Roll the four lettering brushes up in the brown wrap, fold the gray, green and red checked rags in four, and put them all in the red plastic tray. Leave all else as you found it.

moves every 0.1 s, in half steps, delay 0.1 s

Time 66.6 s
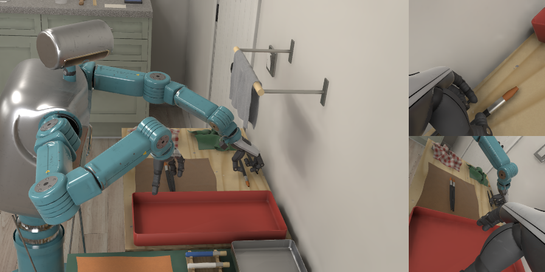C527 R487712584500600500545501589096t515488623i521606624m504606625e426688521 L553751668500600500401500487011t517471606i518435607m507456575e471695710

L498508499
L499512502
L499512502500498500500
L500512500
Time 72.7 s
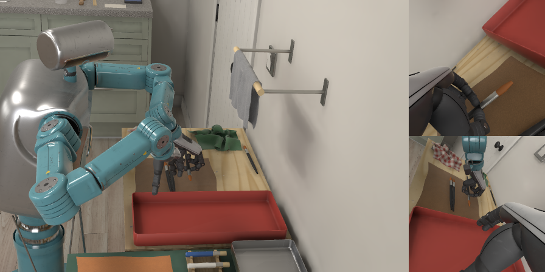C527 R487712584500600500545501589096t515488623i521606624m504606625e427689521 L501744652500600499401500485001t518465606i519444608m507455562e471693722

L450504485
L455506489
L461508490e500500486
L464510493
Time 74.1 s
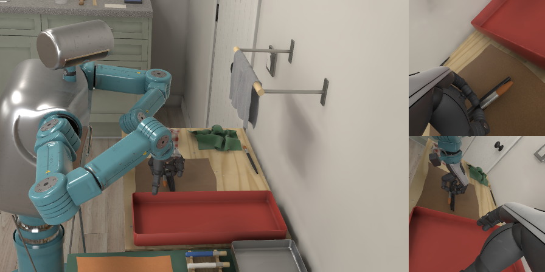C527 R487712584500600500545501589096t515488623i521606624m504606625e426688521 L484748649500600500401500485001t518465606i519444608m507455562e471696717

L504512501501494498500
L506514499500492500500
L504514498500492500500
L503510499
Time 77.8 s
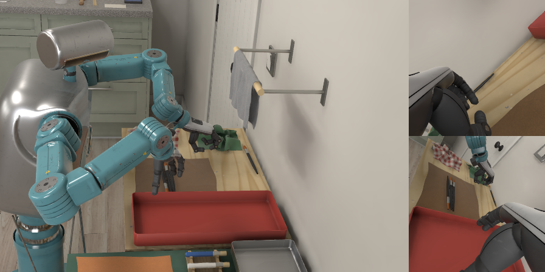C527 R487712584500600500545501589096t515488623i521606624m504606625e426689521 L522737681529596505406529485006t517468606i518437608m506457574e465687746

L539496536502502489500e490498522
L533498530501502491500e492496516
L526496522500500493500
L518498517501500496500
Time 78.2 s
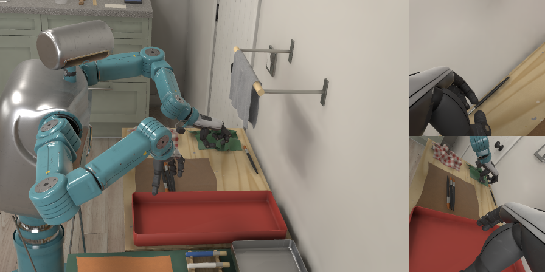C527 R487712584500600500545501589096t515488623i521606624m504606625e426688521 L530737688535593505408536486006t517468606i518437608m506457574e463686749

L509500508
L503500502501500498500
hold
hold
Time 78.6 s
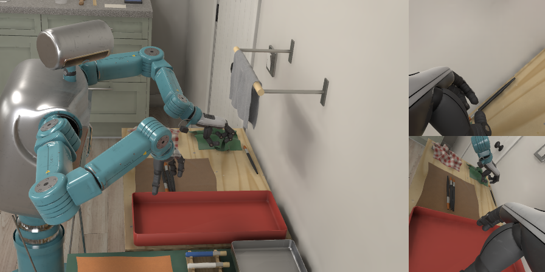C527 R487712584500600500545501589096t515488623i521606624m504606625e426688521 L532736690537593506408537486006t517468606i518437608m506457574e463687750

Li500499500
Lt512494502i500495503m500500502
Lt534479500i498465510m498488532
Lt546461490i500439503m497445551
Lt537448476i508431487m498401531
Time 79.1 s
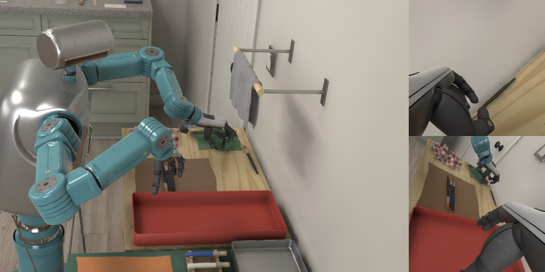C527 R487712584500600500545501589096t515488623i521606624m504606625e426688521 L532736689537593506408538486007t538459609i516419617m506455592e463687750

Lt510445467i508451479m500401497
Lt492460472i509477484
Lt493481484i504495496m501487491
Lt494497499i499512511m500506505
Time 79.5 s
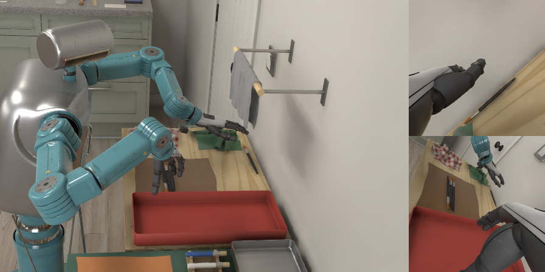C527 R487712584500600500545501589096t515488623i521606624m504606625e426688521 L532736689537593506408538486030t562400575i525358599m504351606e463687750

Lt497513510i491540526m499544521
Lt488528515i490572527m500587501
Lt477541510i495579514m502593465
Lt468545498i500560501m503562454
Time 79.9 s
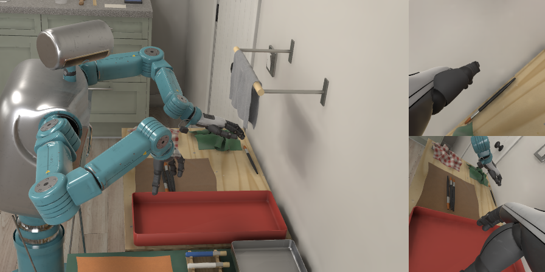C527 R487712584500600500545501589096t515488623i521606624m504606625e426688521 L532736689537593506408538486000t552415587i516408627m503417623e463687750

Lt475533494i502530496
Lt485518494i500509498
Lm500501494
L502500501t497502499i500503499m500500495
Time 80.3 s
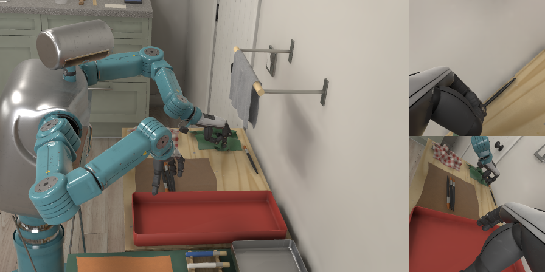C527 R487712584500600500545501589096t515488623i521606624m504606625e426688521 L532736689537593506408538486000t524454582i517450625m506456580e463687750

L508504503t498502499m500500495
L518506505
L529510507499500497500t498501499m500500499
L538512511
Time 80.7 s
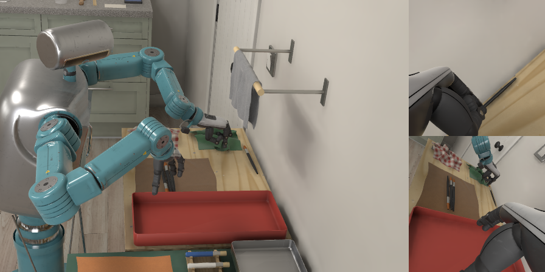C527 R487712584500600500545501589096t515488623i521606624m504606625e426688521 L535737690537593506408538486000t522456581i517452625m506456574e463688749

L543514515499500497500
L547516517e506508492
L549516516501500496500e505508489
L550514515e506512487
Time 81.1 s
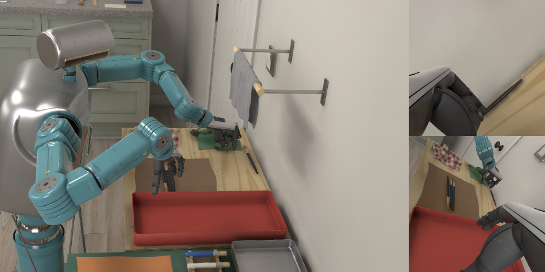C527 R487712584500600499545501589096t515488623i521606624m504606625e427689521 L545741694539592506409539486000t521456580i517452625m506456574e464690747

L546514514501502496500e506512487
L540516515
L531510511499500497500
L522506507
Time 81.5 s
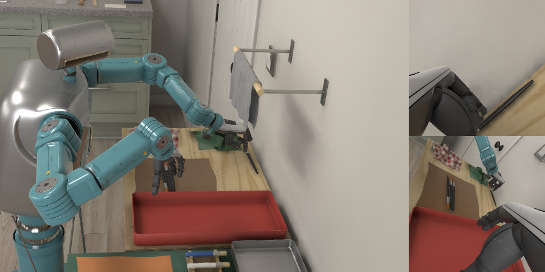C527 R487712584500600499545501589096t515488623i521606624m504606625e427689521 L554744697541591506410541487000t521456580i517452625m506456574e466693745

L512502503
hold
hold
hold
L500502500
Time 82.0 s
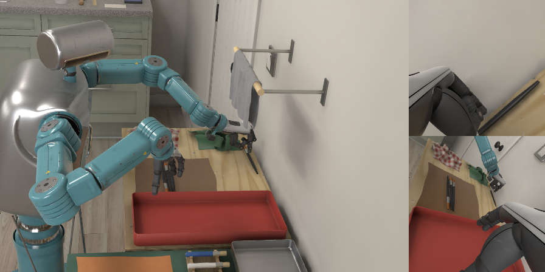C527 R487712584500600500545501589096t515488623i521606624m504606625e427689521 L557744697542591506410542487000t521456580i517452625m506456574e466693744

L504504501
L507504500
L509504501
L509506501
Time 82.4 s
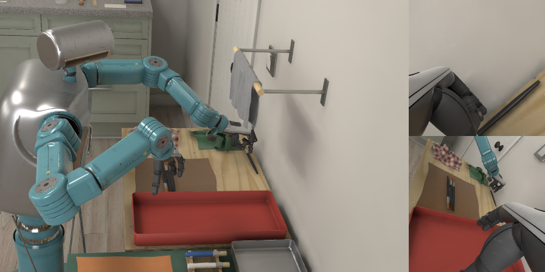C527 R487712584500600500545501589096t515488623i521606624m504606625e427689521 L558745697542591506410542487000t521456580i517452625m506456574e466694743

L511506502
L511506502
L509506501
L509506501501500498500
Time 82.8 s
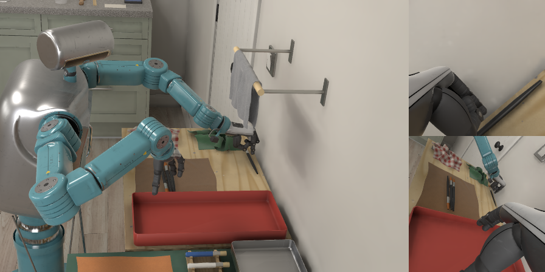C527 R487712584500600500545501589096t515488623i521606624m504606625e427689521 L560746698541591506410542487000t521456580i517452625m506456574e467695742

L509506501
L507508500
L504510501
L503512502
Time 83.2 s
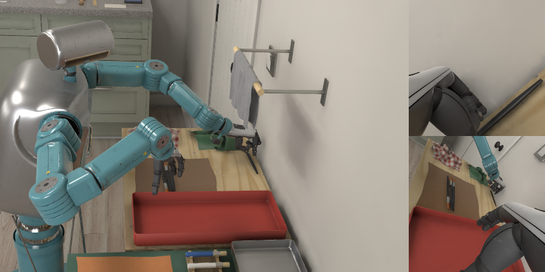C527 R487712584500600500545501589096t515488623i521606624m504606625e427689521 L562748698542591506410543487000t521456580i517452625m506456574e467697740

L502512501
L501510498
L501508498
L500508500
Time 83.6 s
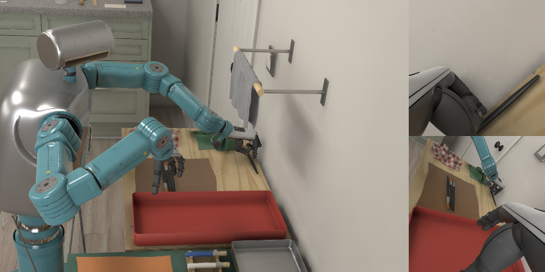C527 R487712584500600500545501589096t515488623i521606624m504606625e427689521 L562750698542590506410543487000t521456580i517452625m506456574e467698740

hold
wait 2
L498502499
L494502498
L491500496
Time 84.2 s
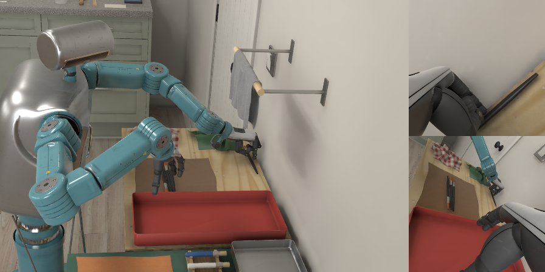C527 R487712584500600500545501589096t515488623i521606624m504606625e427689521 L562751698542590506410543487000t521456580i517452625m506456574e467699740

L489500495e498492503
L486500493
L483500493
L484500494
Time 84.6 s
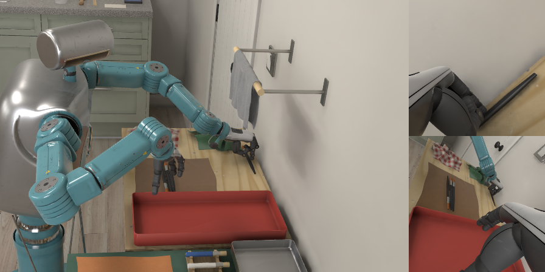C527 R487712584500600500545501589096t515488623i521606624m504606625e426688521 L559751696542590506410543487000t521456580i517452625m506456574e467698741

L486500493
L486500493
L486500493
L491500496497500501500
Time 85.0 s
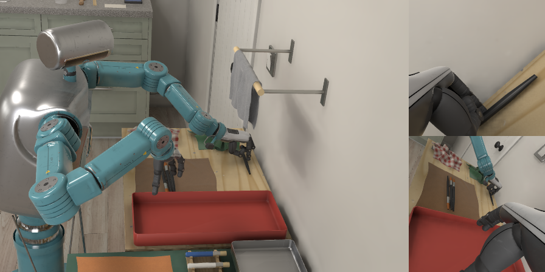C527 R487712584500600500545501589096t515488623i521606624m504606625e426689521 L556751695542590506411543487000t521456580i517452625m506456574e466698742

L492500497
L497500498500500500500
hold
hold
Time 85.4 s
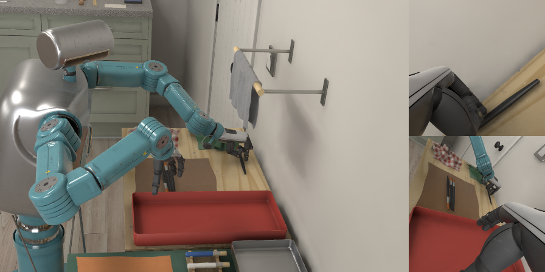C527 R487712584500600500545501589096t515488623i521606624m504606625e426689521 L554751694542590505410543487000t521456580i517452625m506456574e466698743

hold
L502488501501500503500
L502478501501500506500
L499472502499500512500
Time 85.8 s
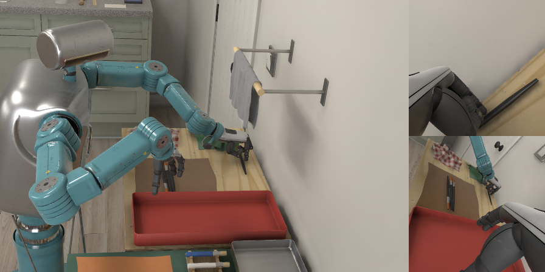C527 R487712584500600500545501589096t515488623i521606624m504606625e426689521 L554749694541591506410541487000t521456580i517452625m506456574e466696743

L493474503498502518500
L491480503497504522500e501466503
L488488504497504527500
L485492504497504529500
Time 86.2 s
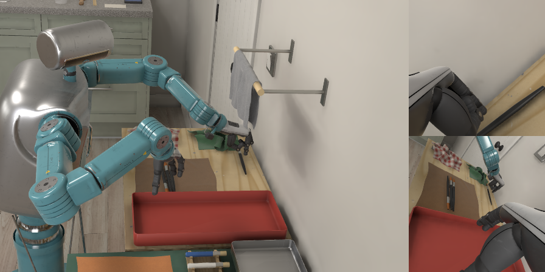C527 R487712584500600500545501589096t515488623i521606624m504606625e427689521 L552745695528596504405528488000t521456580i517452625m506456574e466690743

L485494504497504529500
L487496505497504527500
L489496502497504522500
L490496501498504518500
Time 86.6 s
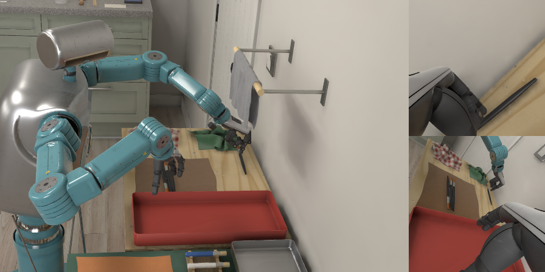C527 R487712584500600500545501589096t515488623i521606624m504606625e427689521 L549744696508600501401508491000t521456580i517452625m506456574e466688742

L493496500498502513500
L496498502
L499500502501500503500
L500500500
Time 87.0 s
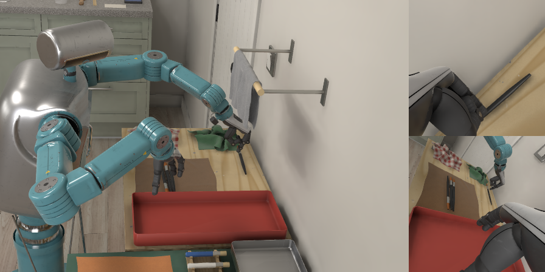C527 R487712584500600500545501589096t515488623i521606624m504606625e427689521 L547744696500600500400500492000t521456580i517452625m506456574e467687742

hold
hold
Lt500500508i499491502
Lt498508529i497473504
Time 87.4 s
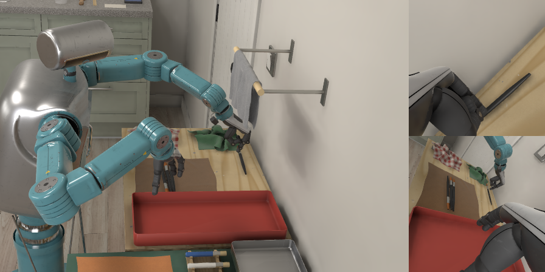C527 R487712584500600500545501589096t515488623i521606624m504606625e427689521 L547743696500600500400500492000t521456581i517451625m506456574e467687741

Lt496533543i498456502
Lt495551535i499454498
Lt497547517i501466495
Lt498530502
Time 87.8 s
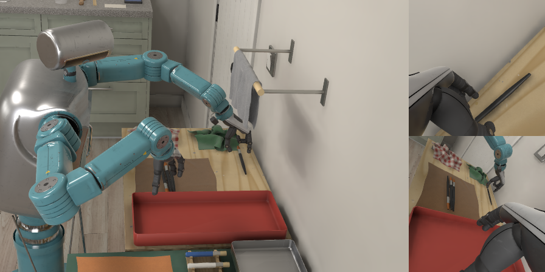C527 R487712584500600500545501589096t515488623i521606624m504606625e427689521 L547743696500600500400500492055t516499625i515402626m506456574e467687741

Lt499513498
hold
Lt500495501i500509502
L502502501t500489501i499515502
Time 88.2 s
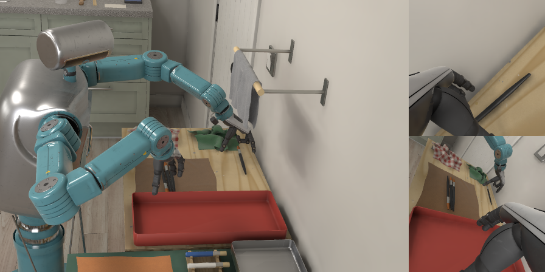C527 R487712584500600500545501589096t515488623i521606624m504606625e427689521 L547743696500600500400500492069t515510624i516396624m506456574e467687741

Lt500488501i499517496
L502502501t500490499i500513492
L503502499t500491494i500511485
L503502499t500489486i501510486
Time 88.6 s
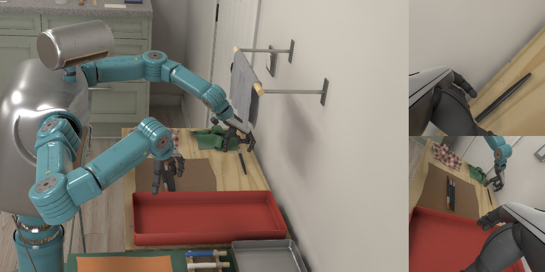C527 R487712584500600500545501589096t515488623i521606624m504606625e427689521 L547744696500600500400500492044t515496624i515417617m506456574e467687741

L504502501t500489483i501510490
L504504501t501490487i502510496
L504504501t501489493
L504504501t501489498
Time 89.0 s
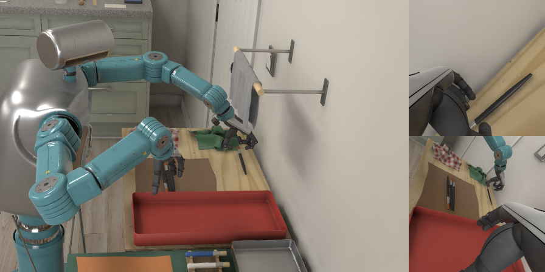C527 R487712584500600500545501589096t515488623i521606624m504606625e427689521 L548745696500600500400500492024t516482607i517429607m506456574e467688740

L504506501498502499500t501489499i500505500
L504506501t500501500i500501500
L505506503500500500500t500502499i500503499m500500497
L504508501t500503500i500502500m499500500
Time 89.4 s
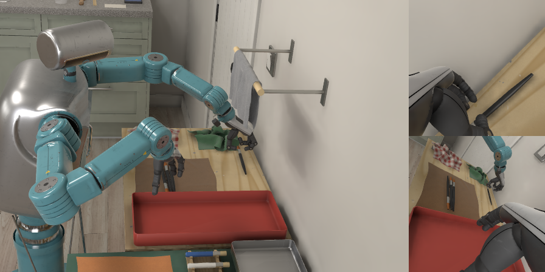C527 R487712584500600500545501589096t515488623i521606624m504606625e427689521 L549746696500600500400500493017t517477606i517432607m506456574e467689740

L504508501t500497500m500500501
L504506501
L503506499t501496500
L503506499t500499500i500502500m500500499
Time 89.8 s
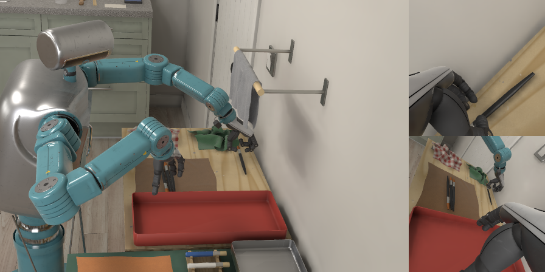C527 R487712584500600500545501589096t515488623i521606624m504606625e427689521 L550747696500600500400500493014t517474607i517434608m506457574e468690739

L504506501t500498499i500504499m500500497
L504508501t500501500i500501500m500499500
L503508499t500498500i500499500m500500501
L502506501
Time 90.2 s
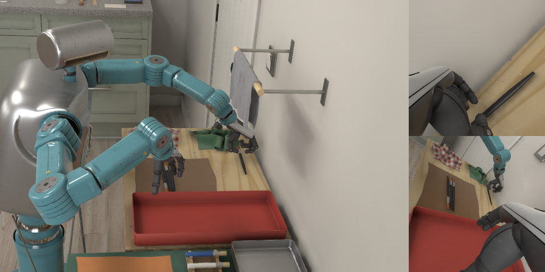C527 R487712584500600500545501589096t515488623i521606624m504606625e427689521 L551749696500600500400500493012t517473606i518436607m506456573e468691738

L503506502
L503506502
L503504499
L503504499
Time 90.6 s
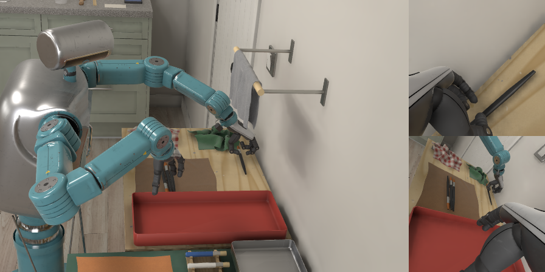C527 R487712584500600500545501589096t515488623i521606624m504606625e427689521 L552750697500600500400500493011t517472606i518435608m506457574e468692738

hold
L500502500
L500502500
hold
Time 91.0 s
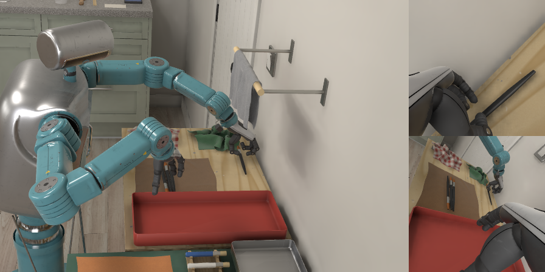C527 R487712584500600500545501589096t515488623i521606624m504606625e427689521 L552751697500600500400500493011t517472606i518435608m506457574e468692738

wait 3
L500502500
L500506500e501496498
L500510500
L500510500
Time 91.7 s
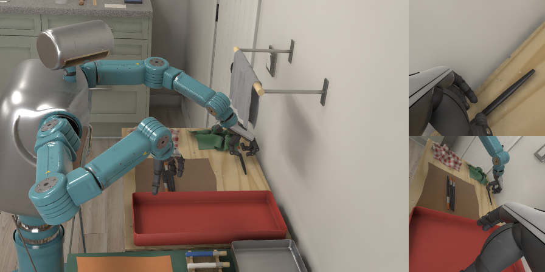C527 R487712584500600500545501589096t515488623i521606624m504606625e427689521 L552752697500600500400500492011t517472606i518435608m506457574e468692737

L500512500
L500512500
L500512500
L500512500
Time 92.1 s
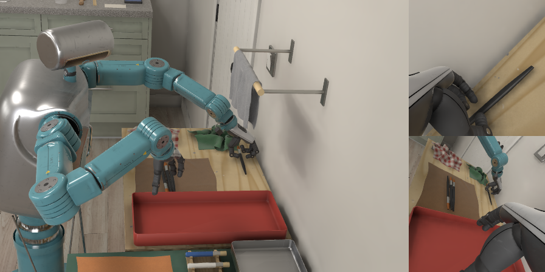C527 R487712584500600500545501589096t515488623i521606624m504606625e427689521 L552754697500600500400500493011t517472606i518435608m506457574e468693737

L500512500
L500510500
L500508500
L500500500
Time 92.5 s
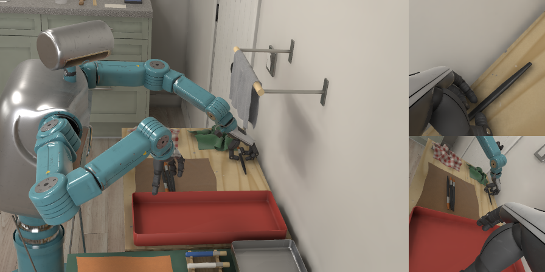C527 R487712584500600500545501589096t515488623i521606624m504606625e427689521 L552756697500600500400500493011t517472606i518435607m506457574e468694737

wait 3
Li499499501
hold
Li500500501
Lt501495500i501505500
hold
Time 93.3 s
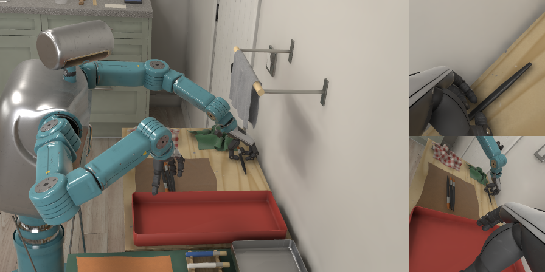C527 R487712584500600500545501589096t515488623i521606624m504606625e427689521 L552756697500600500400500493010t517471606i517435608m506457574e468694737

Li500505500
Lt500498500i500505500
Li500505500
Lt500499500i501505500
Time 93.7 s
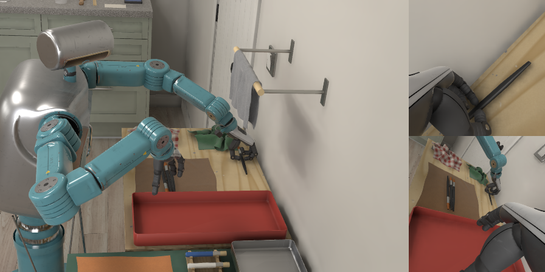C527 R487712584500600500545501589096t515488623i521606624m504606625e427689521 L552756697500600500400500492002t518466607i518441608m506457574e468694737

Lt500497500i500500501
Lt500500499i500501499
Lt500498498i500503498m500500497
L500504500
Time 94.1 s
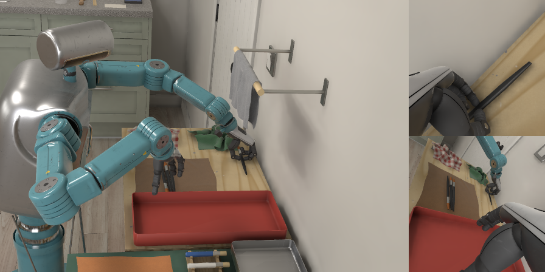C527 R487712584500600500545501589096t515488623i521606624m504606625e427689521 L552756697500600500400500493001t518466607i518442608m506457574e468694737

L500502500t501496498i501504498m500500497
Lm500500497
L500502500m500500497
Lt500497499i500504499m500500497
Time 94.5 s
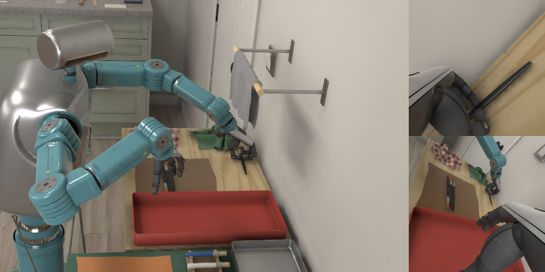C527 R487712584500600500545501589096t515488623i521606624m504606625e427689521 L552756697500600500400500492000t518465606i519443607m506456570e468694737

Lm500500497
Lm500500497
hold
L500504500m500500497
